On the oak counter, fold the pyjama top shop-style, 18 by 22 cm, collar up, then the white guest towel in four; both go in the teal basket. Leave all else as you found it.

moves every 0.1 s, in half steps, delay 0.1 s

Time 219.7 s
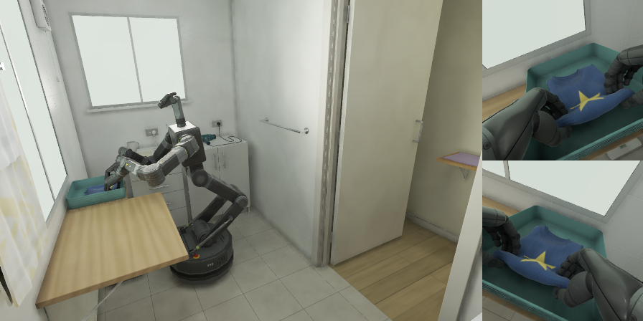C519 R279669658513594468409498458026t515526624i521567625m504566625r487566622l473569609e318668747 L293670628484594530591502542025t515474624i521434625m504434625r487434622l472432610e382625570

R505490504503500497500t500499500i500502500m500503500r500503500l500503500 L506490502503500499500t500501500i500498500m500497500r500497500l501497500
R506486502501500496500t500496500i500504500m500505500r500505500l500504500 L506486502501500496500t500504500i500495500m500495500r500495500l500495500
R505482504501500498500t500498500i500502500m500502500r500502500 L505484504501500496500t500502500i500498500m500498500r500498500l500498500
R505482504501500498500t500496500i500504500m500504500r500504500l500504500 L505480504t500504500i500496500m500496500r500496500l500496500
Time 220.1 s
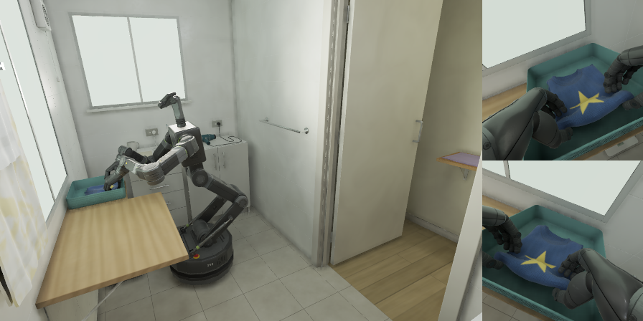C519 R280668659515594469409500458033t515523624i521571625m504571625r487572622l472573609e317667746 L293668628486594531591500542032t515477624i521430625m504430625r487429622l472427610e381623569

R505480504501500498500t500498500i500502500m500502500r500502500l500502500 L507480504501500498500i500498500m500498500r500498500l500498500
R507478504t500496500i500503500m500504500r500503500l500503500 L507478504t500504500i500496500m500496500r500496500l500496500
R507476504r500502500 L507476504
R507472504l500502500 L508472502499500502500
